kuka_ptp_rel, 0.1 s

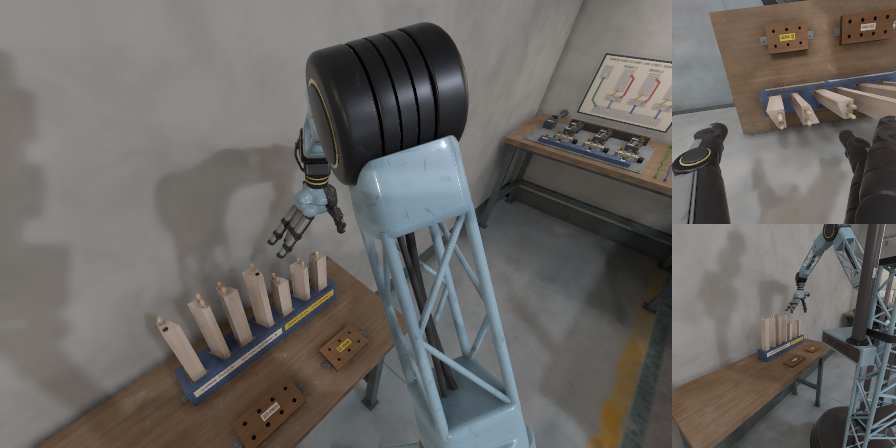R joints -30 27 -22 99 -164 -58 66, 691 167 313, -4 6 -100, -43 90 7, 152, tips 0 -90 177, 30 121 160, 0 88 178, -30 121 160. Torso joints 466. Base. Camera 25 192 908, 76 -10 -64, -13 -99 0

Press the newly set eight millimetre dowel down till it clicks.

PTP_REL {A1 -0.59, A2 0.56, A3 -0.77, A4 -0.07, A5 0.65, A6 0.20, A7 -0.46}
GRIP(147.5)
SET_thumb({thumb_x 0.0, thumb_y 2.0, thumb_z 0.4})
SET_middle({middle_x 0.0, middle_y -1.8, middle_z 0.1})
SET_torso({t1 -0.8})
